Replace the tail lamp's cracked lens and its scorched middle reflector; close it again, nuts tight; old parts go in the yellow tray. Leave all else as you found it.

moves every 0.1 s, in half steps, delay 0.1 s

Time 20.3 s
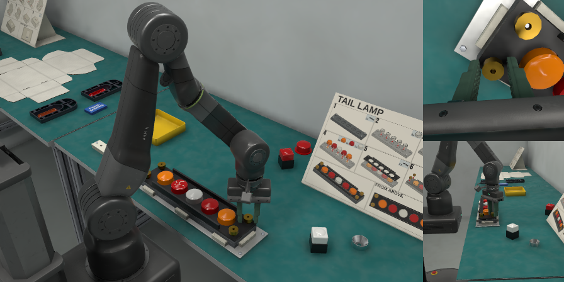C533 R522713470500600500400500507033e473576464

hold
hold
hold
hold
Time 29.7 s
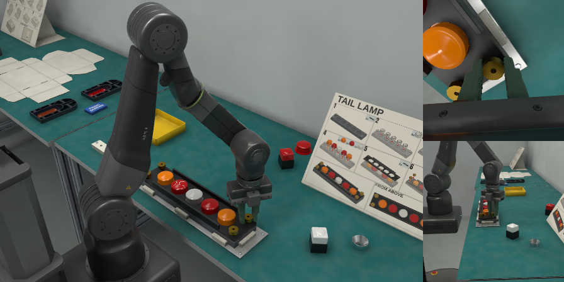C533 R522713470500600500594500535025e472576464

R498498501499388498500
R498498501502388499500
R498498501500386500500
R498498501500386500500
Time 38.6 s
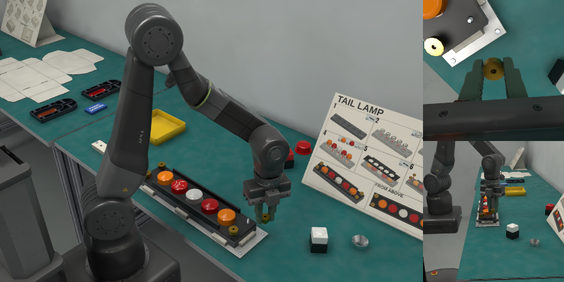C533 R533704460500600501598500521024e471575457

R514522484498610501500
R511526487498610501500
R510530491500610500500
R506534492499610498500
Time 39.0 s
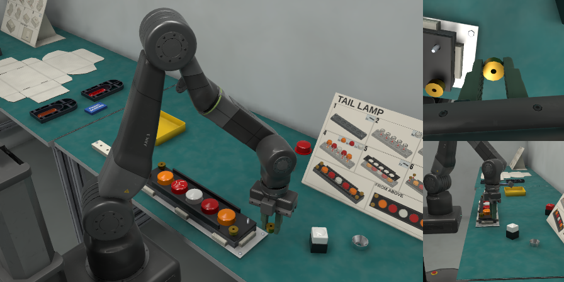C533 R536709456499600500582500443024e478578458

R503534495500604500500
R501532498500594500500
R499526498500572500500
R498518501500548500500
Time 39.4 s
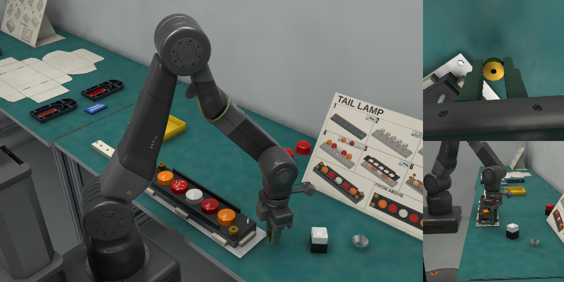C533 R538717455500600500518500402024e486582459

R498508501500524500500
hold
hold
hold
hold
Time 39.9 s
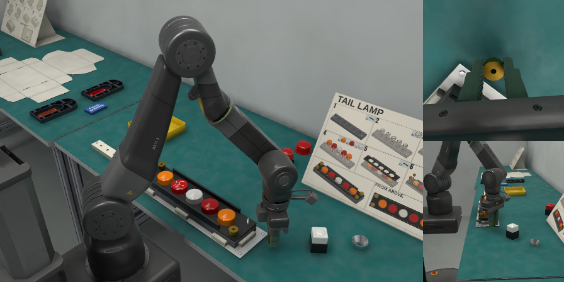C533 R538719455499600500508500400024e487582459

R498512501
R498522501499502498500
R498522501
R498516501500500500513
hold
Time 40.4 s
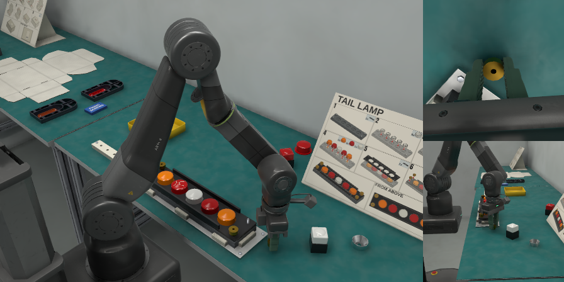C533 R538722455500600500507500400024e490584460

hold
hold
hold
hold
R498482499
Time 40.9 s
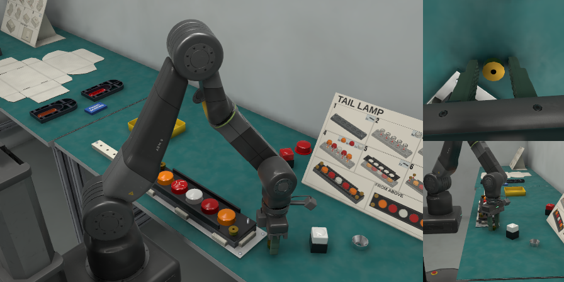C533 R538723455500600500507500400037e491585460

R498462499500506500504
R496448501500540500500
R494444502500576500500
R488442501500600500500
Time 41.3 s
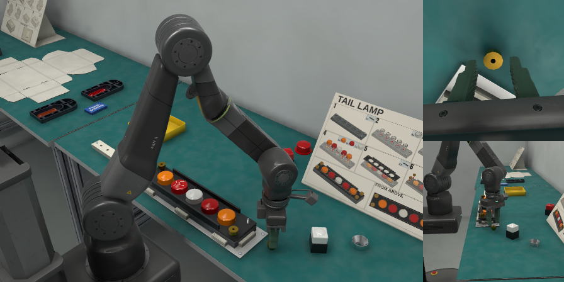C533 R537714455500600500479500402041e483580458

R482442503500610500500
R474448505500614500500
R466456505500616500500
R456468506500616500500
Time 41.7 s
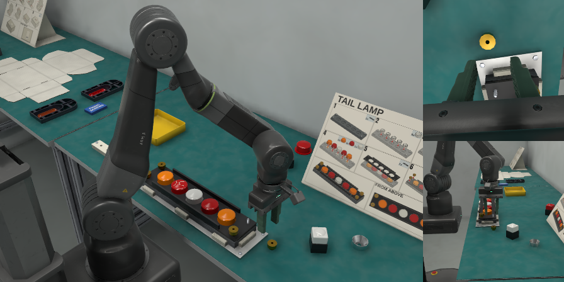C533 R532703456500600500413500450041e471575456

R446478509500616500500
R437490511500616500500
R432500510500614500500
R436508509500608500500
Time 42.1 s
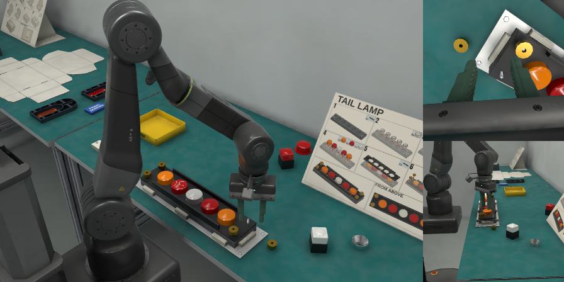C533 R520700458500600500406500533041e459571454

R448514508502600499500
R466518505502578499500
R484516502501552502500
R494512502501526502500
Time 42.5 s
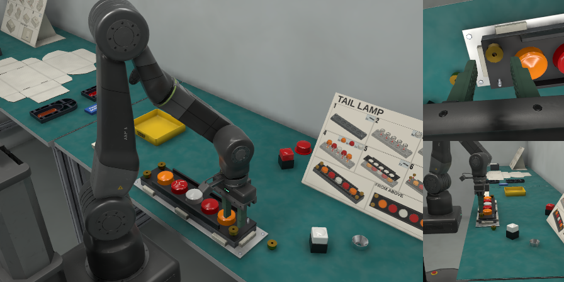C533 R512703459500600500436500577041e456571454

R498506501500510500500
hold
R500500500
hold
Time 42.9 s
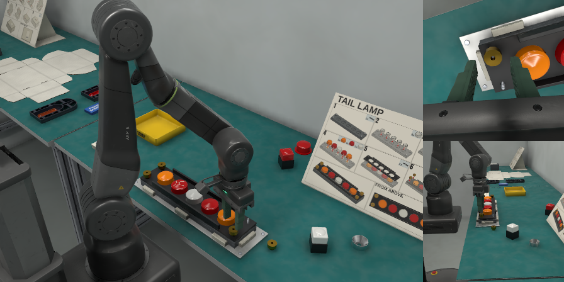C533 R512704459500600500443500582041e457571455

hold
R500514500
R500526500
R501532502
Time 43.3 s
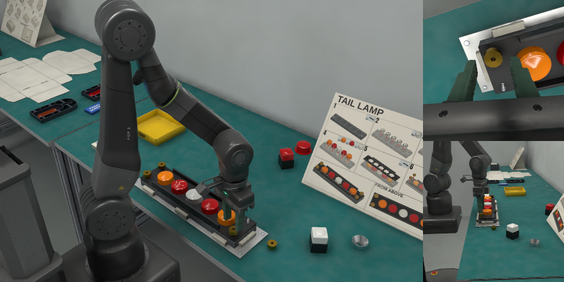C533 R512706459500600500443500582041e458571455

R500532500
R500528500
R498520501
R498510501
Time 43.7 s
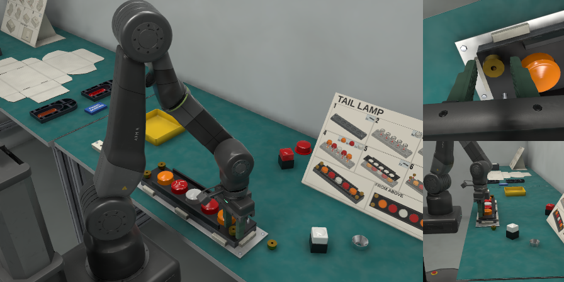C533 R512713459500600500443500582041e466573458

hold
hold
R500498500500500500460
hold
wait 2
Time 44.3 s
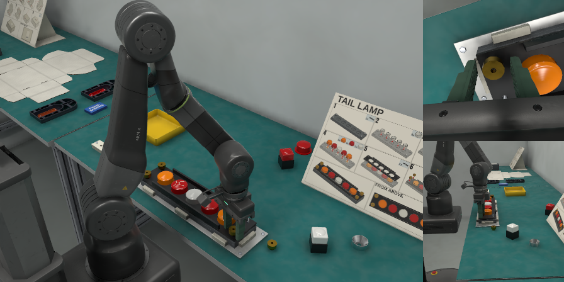C533 R512714459500600500443500582041e467574459

hold
hold
hold
hold
R498500501500452500500
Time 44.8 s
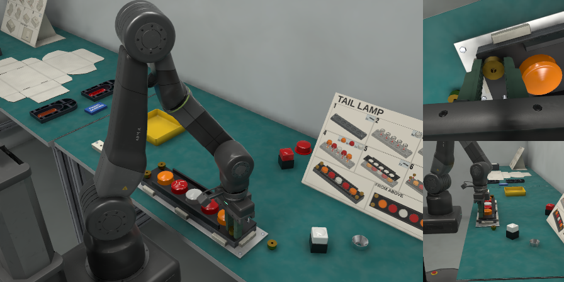C533 R512714459500600500443500582025e467574459

R498498501500406500500
R498498501499388498500
R500498500499388498500
R500498500500388500500
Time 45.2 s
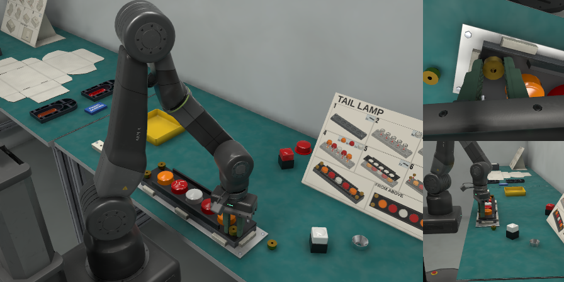C533 R512714460500600500405500531025e467574459

R500498500500388500500
R500498500500388500500
R500498500500388500500
R500498500500388500500
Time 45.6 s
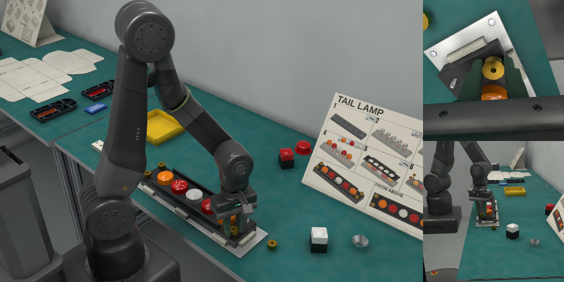C533 R512714460500600500413500450025e467574459

R500500500500388500500
R500500500500388500500
R500498500500388500500
R500498500500388500500
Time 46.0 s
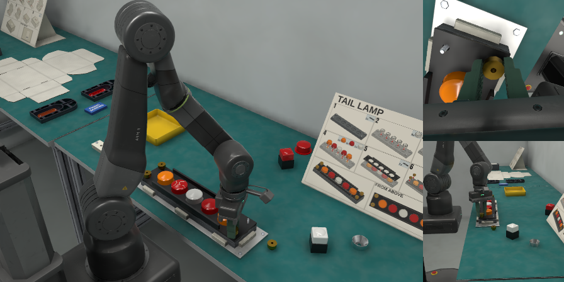C533 R512714459500600500478500402025e467574459

R500498500500388500500
R500498500502386499500
R500500500502386499500
R501500502500388500500
